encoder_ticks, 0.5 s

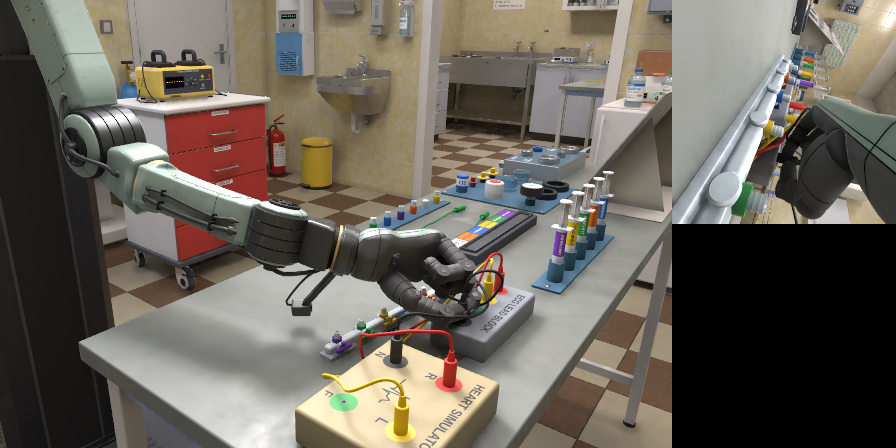R joints -11 17 67 74 -32 -149, 755 232 44, 91 7 -40, -2 99 13, 0, tips 18 46 125, 24 69 130, 8 54 75, -13 51 67. Torso joints 677. Base. Camera 1053 -318 375, -66 68 -33, 72 70 1
1923,2238,2806,2888,1689,356,0,18,46,125,24,69,130,8,54,75,-13,51,67,677,0,0,2048

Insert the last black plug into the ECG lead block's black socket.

1920,2229,2834,2847,1685,396,0,26,69,112,30,44,115,8,53,76,-13,50,68,677,0,0,2048
